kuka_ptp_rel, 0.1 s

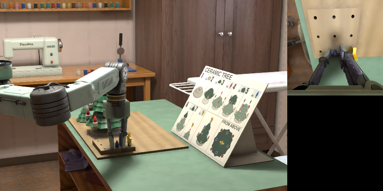R joints 79 94 -82 123 -82 95 -38, 611 -117 44, 0 0 -100, 99 -13 0, 24. Torso joints 588. Base. Camera 61 -1482 535, 42 88 -22, 90 -43 0

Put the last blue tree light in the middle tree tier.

PTP_REL {A1 0.03, A2 0.00, A3 -0.02, A4 -0.06, A5 -0.01, A6 0.02, A7 -0.06}
GRIP(0.0)
